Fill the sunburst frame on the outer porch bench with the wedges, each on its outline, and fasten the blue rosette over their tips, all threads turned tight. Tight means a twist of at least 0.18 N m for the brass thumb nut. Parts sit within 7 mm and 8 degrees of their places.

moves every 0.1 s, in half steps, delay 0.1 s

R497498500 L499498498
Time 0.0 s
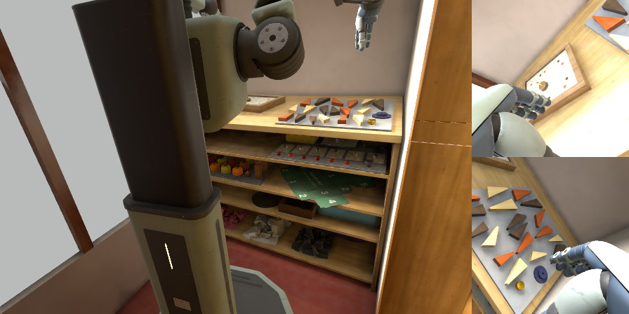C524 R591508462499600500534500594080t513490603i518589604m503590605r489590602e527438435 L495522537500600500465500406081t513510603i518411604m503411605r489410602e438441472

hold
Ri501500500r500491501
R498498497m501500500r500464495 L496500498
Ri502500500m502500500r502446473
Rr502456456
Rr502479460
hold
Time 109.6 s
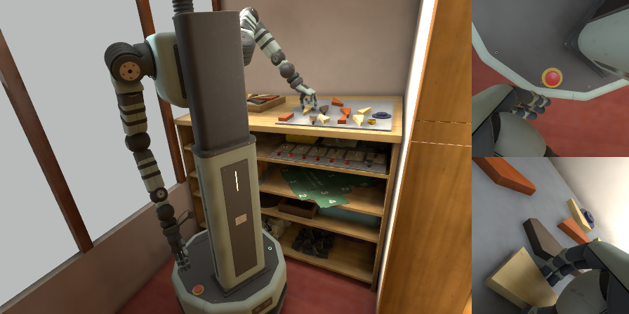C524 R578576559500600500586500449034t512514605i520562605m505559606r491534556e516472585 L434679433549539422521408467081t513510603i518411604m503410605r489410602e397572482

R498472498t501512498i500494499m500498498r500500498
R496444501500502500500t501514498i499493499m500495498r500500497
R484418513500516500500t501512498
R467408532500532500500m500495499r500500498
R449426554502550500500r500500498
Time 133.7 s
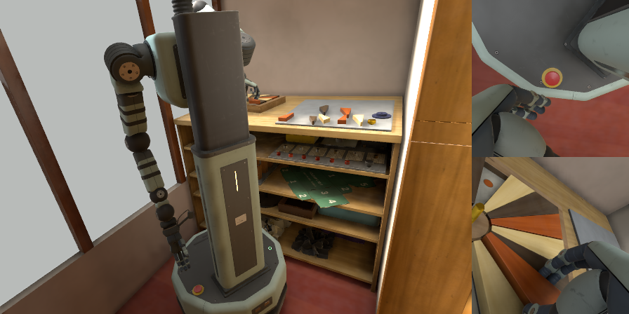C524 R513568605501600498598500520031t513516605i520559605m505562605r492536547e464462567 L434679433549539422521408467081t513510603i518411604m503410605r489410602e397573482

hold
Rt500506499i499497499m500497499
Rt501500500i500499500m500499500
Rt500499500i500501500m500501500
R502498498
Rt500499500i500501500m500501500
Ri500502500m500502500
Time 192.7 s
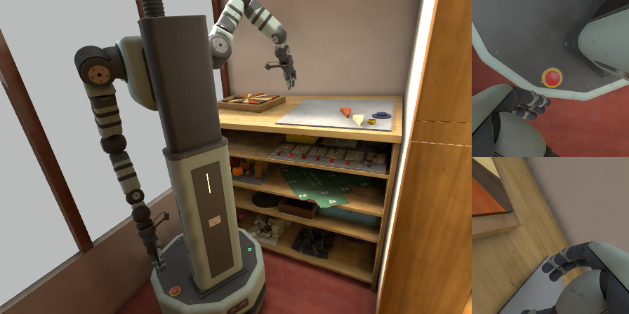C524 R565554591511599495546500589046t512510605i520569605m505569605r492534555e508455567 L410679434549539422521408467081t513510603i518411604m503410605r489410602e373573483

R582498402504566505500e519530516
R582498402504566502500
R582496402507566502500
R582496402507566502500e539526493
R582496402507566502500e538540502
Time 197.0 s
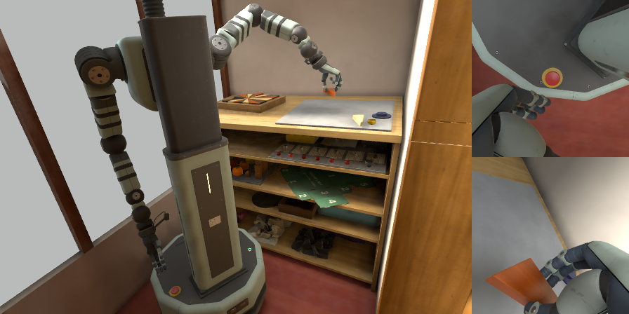C524 R597555547501600500599499488026t512519604i520559605m506557605r492534550e519470572 L410679434549539422521408467081t513510603i518411604m503410605r489410602e372573483

R400500580500466503500r500501498
R400500580501464502500
R401500578501464502500
R400500580500466500500
R400500580500466500500m499495498r499501499
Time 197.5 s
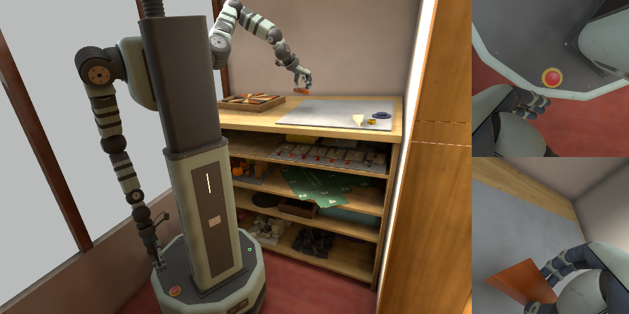C524 R570554569500600500598500521026t512519604i520559605m506557605r492535547e497462578 L410679434549539422521408467081t513510603i518411604m503410605r489410602e372573483

R400500580501466502500
R400498580500466503500
R400498580501464502500
R400500577500464500500
R400500577500466500500
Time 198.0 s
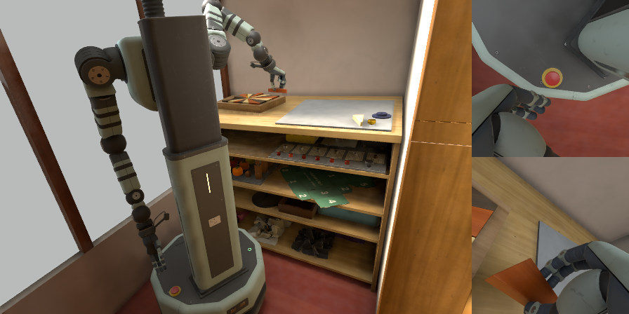C524 R544554590500600500586500550026t512519604i520559605m505557605r491536546e474459579 L410679434549539422521408467081t513510603i518411604m503410605r489410602e372573483

R400498580501466502500
R398498581501464502500
R400498580501464502500
R400500580500466500500
R400500580500466500500e447516487
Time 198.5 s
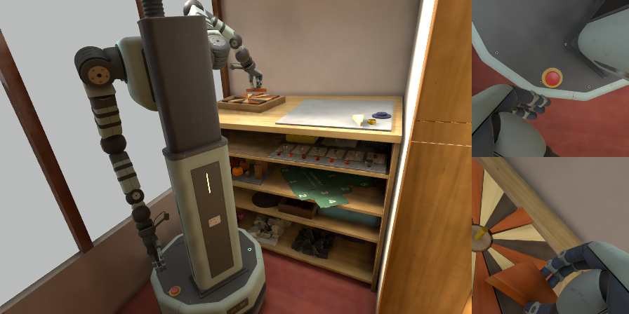C524 R517554611500600500566500575026t512519604i520559605m505557605r491536546e455460575 L410679434549539422521408467081t513510603i518411604m503410605r489410602e372573483

R400500580498466501500e455518491
R403502577501466502500e465518493
R409512569501468502500e474524501
R421524562501472502500
R448536541500480500500
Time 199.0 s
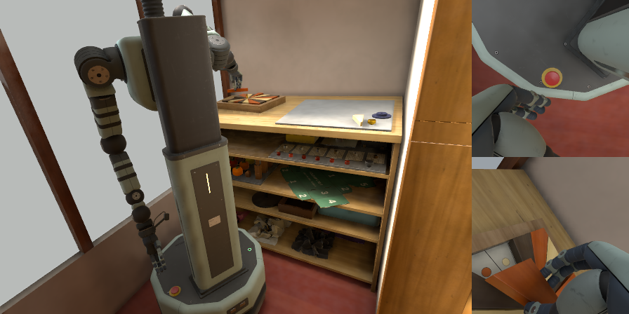C524 R491556632500600500540500592026t512519604i520559605m505557605r491536546e444465572 L410679434549539422521408467081t513510603i518411604m503410605r489410602e373573483

R474542519500490500500
R493528504
hold
R502498499
hold
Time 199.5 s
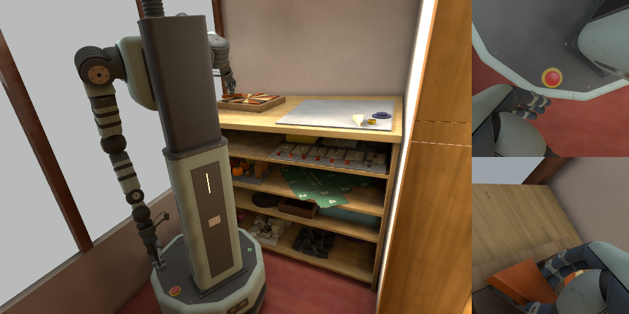C524 R484563638500600500531500595026t512519604i520559605m505557605r491536546e442471575 L410679434549539422521408467081t513510603i518411604m503410605r489410602e373573483

R502500499501500502500
R504506499503504503500
R507512499502506506500
R507516499502506509500
R506514498503502510500
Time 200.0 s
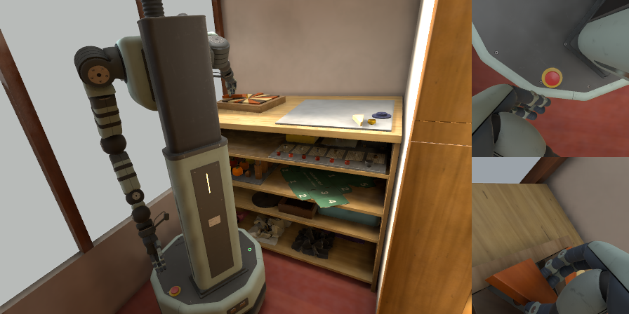C524 R484565638498600501533500594026t512519604i520559605m505557605r491536546e443472576 L410679434549539422521408467081t513510603i518411604m503410605r489410602e373573483

R506510495
R508504491
R508500491
R508498494
R505500496498500494500
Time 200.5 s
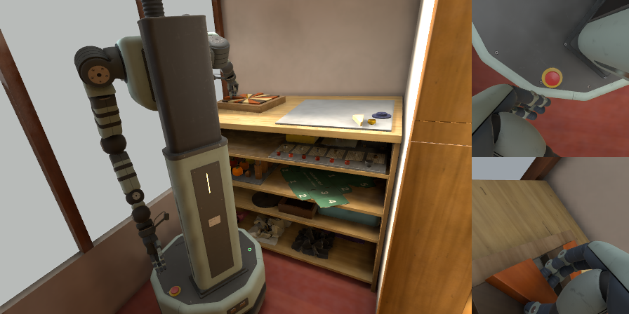C524 R486568637494600502534500594026t512519604i520559605m505557605r491536546e446472579 L410679434549539422521408467081t513510603i518411604m503410605r489410602e373573483

R500500497497500490500
R499500498498500491500
hold
hold
Rt500512498i500493499
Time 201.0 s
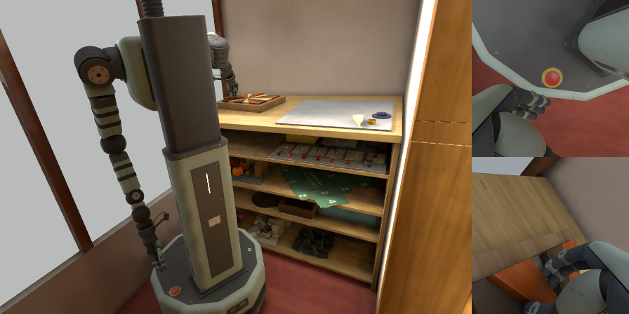C524 R486568637499600501534500594026t513519604i520559605m505557605r491536546e444473578 L410679434549539422521408467081t513510603i518411604m503410605r489410602e373573483

R500498497
hold
R502498496
R503500495
hold
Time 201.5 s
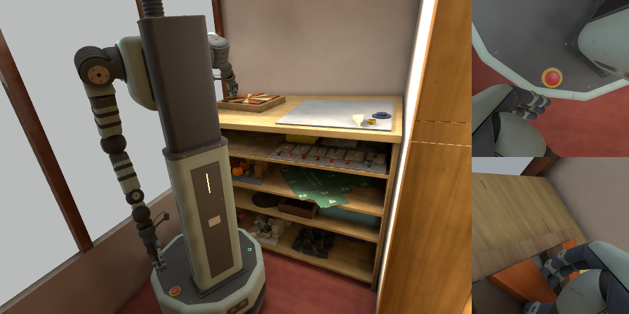C524 R486568637499600501534500594026t512518605i520559606m505557605r491536546e444473578 L410679434549539422521408467081t513510603i518411604m503410605r489410602e373573483

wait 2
R503498497t500506499i499496499m500498499
Rt500499500i500499500m500499500
Ri500501500m500501500
Ri500501500
Rt499500500i500501500m500501500
Rt500499500i500502500m500502500
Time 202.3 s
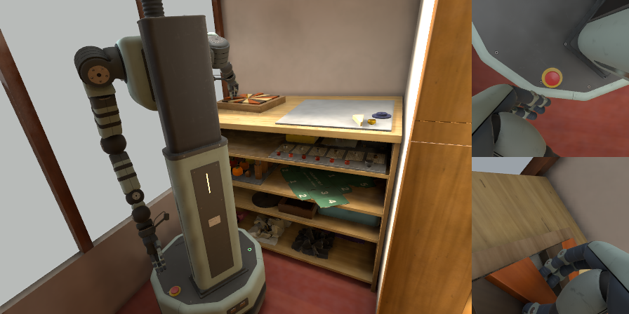C524 R487568637499600501534500594029t513517605i521560606m505558605r491536546e444473578 L410679434549539422521408467081t513510603i518411604m503410605r489410602e373573483

Rt500495500i500505500m500505500
Rt500493499i500508499m500509500r500499504
Rt500495499r501498506
Rt500498500i499503500r501498507
hold
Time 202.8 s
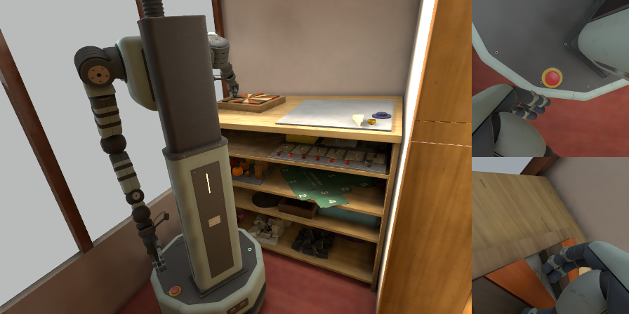C524 R487568637499600501534500594043t512511604i521568605m505567605r491534551e444473578 L410679434549539422521408467081t513510603i518411604m503410605r489410602e373573483

Rr500500503
R500484497r500500502
R502460496500502500500
R516444479500506500500
R541440452500514500500e502458475
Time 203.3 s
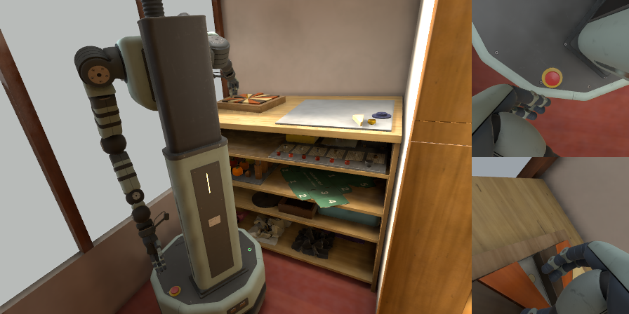C524 R487563636499600501535500594044t512511605i520568606m505567605r492534555e444471577 L410679434549539422521408467081t513510603i518411604m503410605r489410602e373573483

R566452429500522500500
R580472414500528500500
R587488408499530498500
R590494405499530498500
R590496405500530500500e546486511
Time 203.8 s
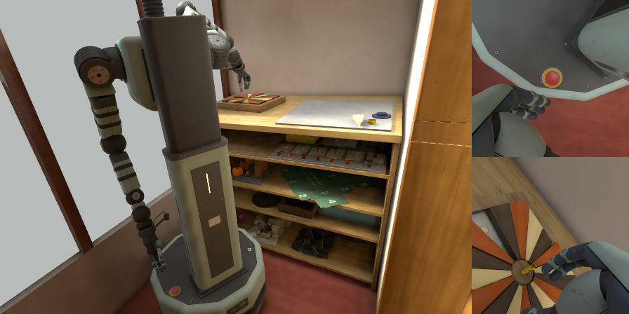C524 R506555617499600501555500584044t512511605i520568606m505567605r492534555e448461572 L410679434549539422521408467081t513510603i518411604m503410605r489410602e373573483

R590498403500530500500
R589498404499530498500
R589498404499530498500
R589498404499530498500
R589498404500530500500
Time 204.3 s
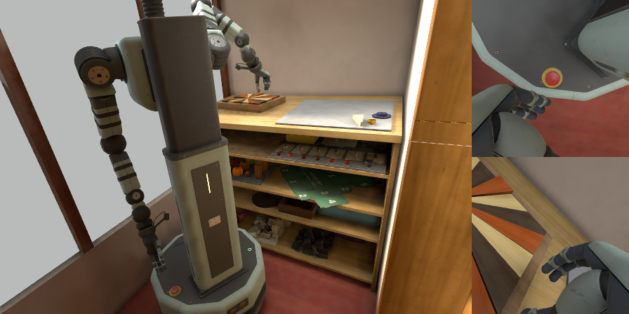C524 R530555592499600501576500565044t512511605i520568606m505567605r492534555e465456575 L410679434549539422521408467081t513510603i518411604m503410605r489410602e372573483

R589498404500530500500
R588498402499530498500e595498495
R588498402499530498500e592504491
R586498404499530498500
R586498404500530500500
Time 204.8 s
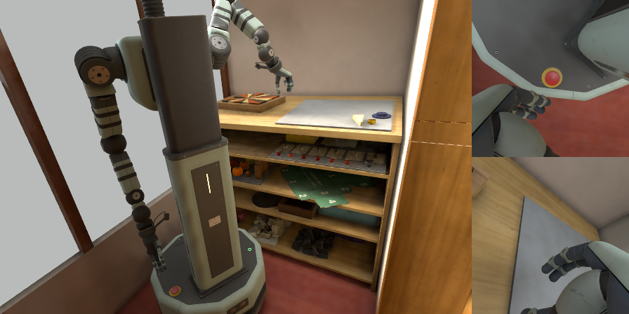C524 R553555567499600500591500542044t512511605i520568606m505567605r492534555e491454574 L410679434549539422521408467081t513510603i518411604m503410605r489410602e373573483

R586496404502530499500
R588498402500530497500
R588498402499530498500
R587498405500530500500e570546490
R586496406500530500500e568562497
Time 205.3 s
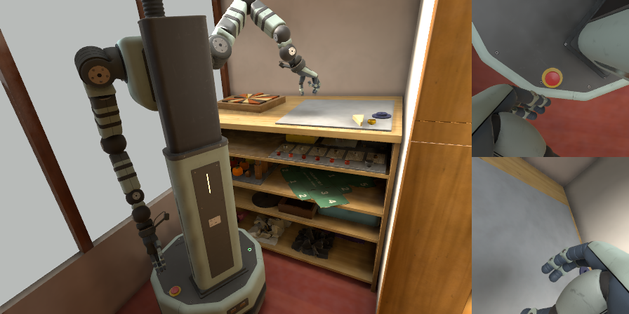C524 R577555542500600501599500516044t512511605i520568606m505567605r492534555e514458567 L410679434549539422521408467081t513510603i518411604m503410605r489410602e373573483

R587496405499530498500e568576497
R586496406500530497500e569588492
R587498405500530497500e570602483
R587500408500530500500e571616469
R581512413500528500500e563616457
